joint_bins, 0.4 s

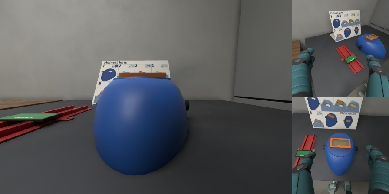R joints 159 49 -69 127 -77 107 26, 358 -37 263, 68 -11 -73, -11 -99 5, 126, tips 0 -73 146, 12 72 147, -12 72 147. L joints 17 77 65 109 -63 86 -105, 417 403 264, 65 -62 -45, -68 -73 2, 126, tips 0 75 145, 12 -74 147, -12 -74 147. Torso joints 380. Base. Head -10 5. Camera 185 -15 88, 98 -17 -9, -17 -99 0

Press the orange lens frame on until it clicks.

done
